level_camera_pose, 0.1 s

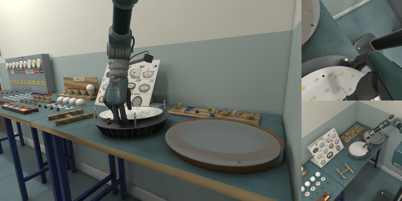R -90 173 587, 12 89 43, -26 45 -85, 56, tips 7 2 125, 24 74 125, 5 72 125, -10 43 56, -22 42 51. Base. Camera 249, -1 21 98, 100 5 0
R478543397512589543474545415056t500500500i500500500m500500500r500500500l500500500 B500500500

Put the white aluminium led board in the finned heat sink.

R477544395510593536473537411056t500499499i500499500r500499500
